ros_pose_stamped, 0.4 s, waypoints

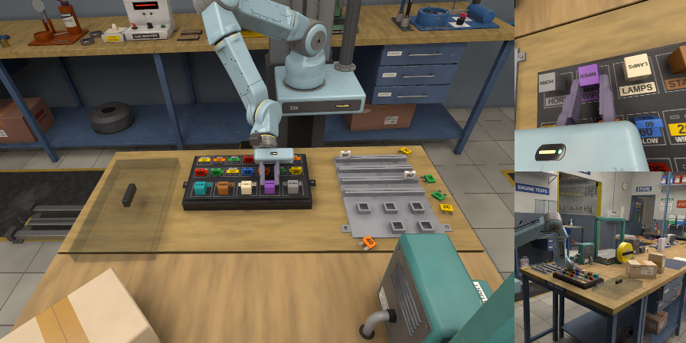R 614 -164 917, 83 -3 -56, -3 -100 0, 25. Base. Camera 1219 -158 1485, -75 -3 -66, 0 100 -5
pose: {position: {x: 0.6136, y: -0.1641, z: 0.9171}, orientation: {x: 0.882, y: -0.013, z: 0.472, w: 0.007}}
gripper: {position: 0.0254}
base: {forward: 0.0000, left: 0.0000, turn_left: 0.000}

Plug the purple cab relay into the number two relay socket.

pose: {position: {x: 0.6146, y: -0.1657, z: 0.9153}, orientation: {x: 0.887, y: -0.009, z: 0.461, w: 0.006}}
gripper: {position: 0.0404}
base: {forward: 0.0000, left: -0.0001, turn_left: 0.000}
